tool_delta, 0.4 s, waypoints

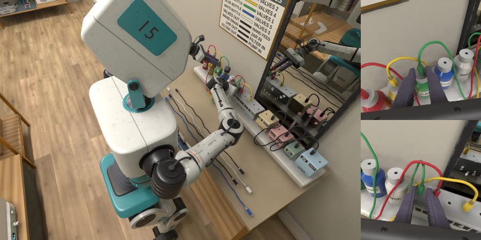R 315 820 894, 61 57 55, 67 0 -74, 23. L 219 779 1073, 81 57 14, 17 0 -99, 23. Base. Camera 942, 0 78 63, 100 1 0

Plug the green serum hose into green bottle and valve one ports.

R465500438503485484500 L477500456497485515500 B500500500
